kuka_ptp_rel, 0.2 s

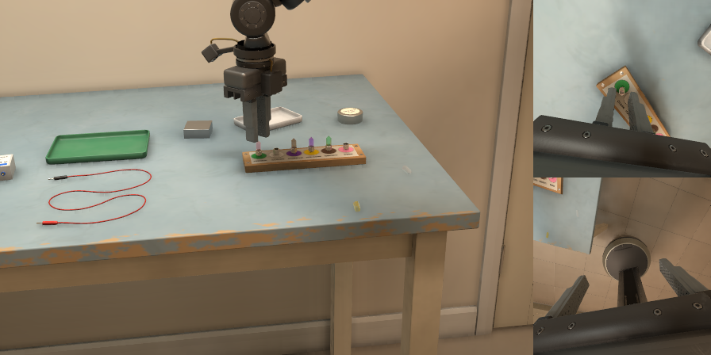R joints 148 0 -125 119 -33 37 -151, 385 -36 320, 0 0 -100, 0 -100 0, 110. L joints 89 3 -144 24 -59 47 141, 706 279 59, 0 0 -100, 25 -97 0, 20. Torso joints 749. Camera -238 920 489, 75 -52 -41, -58 -81 -3

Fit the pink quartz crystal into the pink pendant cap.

R: PTP_REL {A1 0.06, A2 0.00, A3 0.07, A4 0.09, A5 0.01, A6 -0.03, A7 0.10}
L: PTP_REL {A1 -1.31, A2 -0.44, A3 -1.31, A4 -1.20, A5 1.67, A6 0.85, A7 1.06}
